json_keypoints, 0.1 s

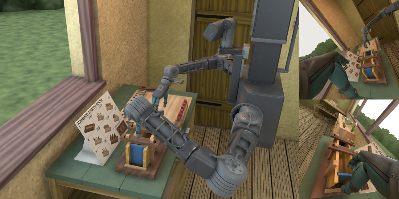R 504 -224 216, 1 1 -100, 47 88 1, 60, tips 15 9 124, 24 84 126, 6 84 125, -10 40 66. L 470 328 433, 13 -23 -96, -48 84 -26, 96, tips 15 12 123, 21 -106 124, 4 -106 125, -13 -107 122. Base. Camera 116 1333 1104, 25 -85 -46, -96 -28 0
{"right": {"points": [503.1, -224.9, 336.4, 485.5, -259.2, 215.9, 522.8, -188.8, 216.8], "thumb": [14.7, 9.3, 124.5], "index": [23.7, 83.9, 125.6], "middle": [6.1, 84.0, 125.3], "ring": [-9.9, 40.4, 65.8]}, "left": {"points": [453.8, 355.7, 549.0, 441.9, 377.0, 417.9, 497.6, 279.9, 448.5], "thumb": [15.1, 12.0, 123.1], "index": [21.1, -105.7, 124.2], "middle": [4.0, -106.3, 125.3], "ring": [-12.5, -106.8, 121.6]}, "base": [0.0, 0.0, 0.000]}

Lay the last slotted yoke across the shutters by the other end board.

{"right": {"points": [490.4, -281.0, 334.1, 466.7, -310.1, 213.4, 518.7, -250.0, 214.8], "thumb": [14.8, 9.3, 124.5], "index": [23.7, 84.6, 125.6], "middle": [6.1, 83.9, 125.3], "ring": [-10.0, 41.1, 65.1]}, "left": {"points": [453.8, 355.6, 548.8, 441.8, 376.9, 417.8, 497.5, 279.8, 448.2]}}
